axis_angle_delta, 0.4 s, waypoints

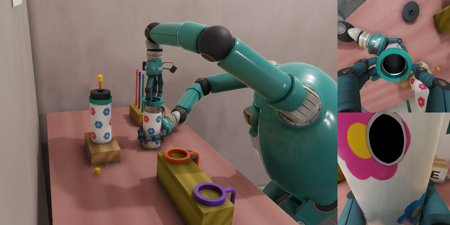R 560 139 48, 45 89 -10, 89 -45 -1, 11, tips 0 -19 143, 12 10 144, -12 10 144. L 540 100 193, 0 0 -100, 12 99 0, 70, tips 0 46 145, 12 -41 146, -12 -42 146. Base. Camera 360 1142 527, 11 -93 -34, -99 -13 5

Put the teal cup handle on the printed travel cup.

right position: 0.0 0.0 0.0; rotation: -0.94 0.34 0.02 0.2; gripper: 0.0; thumb: 0.0 1.2 -0.4; index: 0.0 -0.5 -0.1; middle: 0.0 -0.6 -0.1
left position: 0.0 0.0 -1.0; gripper: 5.5; thumb: 0.0 -1.5 -0.1; index: 0.0 1.3 -0.1; middle: 0.0 1.3 -0.1
base: 0.0 0.0 0.0
